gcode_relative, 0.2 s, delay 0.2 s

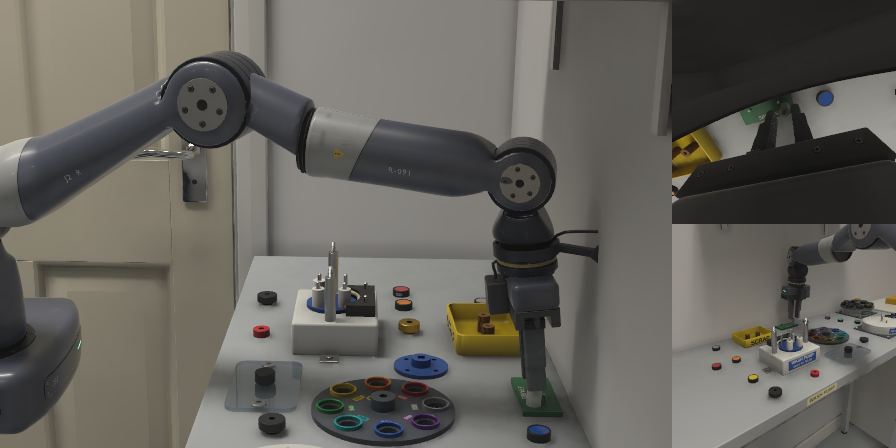R 734 -160 895, 11 0 -99, -4 -100 0, 23. Camera 499 -1178 1340, 2 96 -26, 100 -1 1

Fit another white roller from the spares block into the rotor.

G91 G1 X0.4 Y0.0 Z-1.5
